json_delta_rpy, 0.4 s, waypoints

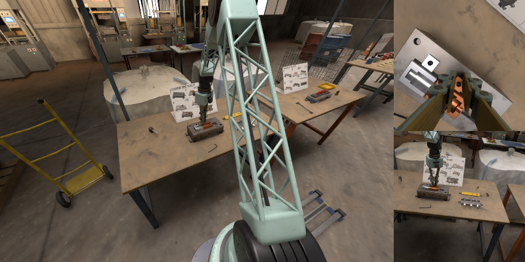R 828 -246 111, 0 0 -100, 50 -86 0, 14. Base. Camera 56 174 775, 67 -32 -67, -43 -90 0

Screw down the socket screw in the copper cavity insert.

{"arm": {"position": {"x": 1.0, "y": -6.4, "z": 0.1}, "rotation": {"roll": 0.0, "pitch": 0.0, "yaw": -34.6}, "grip": 0.00}}
